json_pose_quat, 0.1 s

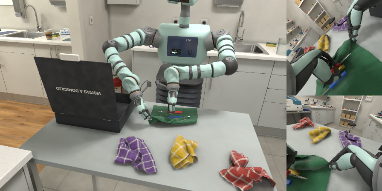R 601 -111 41, -11 57 -82, 99 5 -9, 0, tips 10 35 105, 14 42 105, 5 38 53. L 529 -22 42, 0 -4 -100, -97 -26 1, 3, tips 16 -27 90, 16 -48 92, 5 -38 54. Base. Camera 1502 36 598, -88 -18 -43, -20 98 1
{"right": {"position": [0.601, -0.111, 0.041], "rotation": [0.249, -0.667, -0.680, -0.175], "gripper": 0.000, "thumb": [0.010, 0.035, 0.105], "index": [0.014, 0.042, 0.105], "middle": [0.005, 0.038, 0.053]}, "left": {"position": [0.529, -0.022, 0.042], "rotation": [0.013, 0.793, -0.609, 0.013], "gripper": 0.003, "thumb": [0.016, -0.027, 0.090], "index": [0.016, -0.048, 0.092], "middle": [0.005, -0.038, 0.054]}, "base": [0.000, 0.000, 0.000]}

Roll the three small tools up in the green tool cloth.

{"right": {"thumb": [0.014, 0.051, 0.099], "index": [0.017, 0.027, 0.099], "middle": [0.005, 0.037, 0.053]}, "left": {"position": [0.530, -0.023, 0.041], "rotation": [0.011, 0.794, -0.608, 0.017], "gripper": 0.000, "thumb": [0.016, -0.032, 0.088], "index": [0.017, -0.043, 0.090]}}
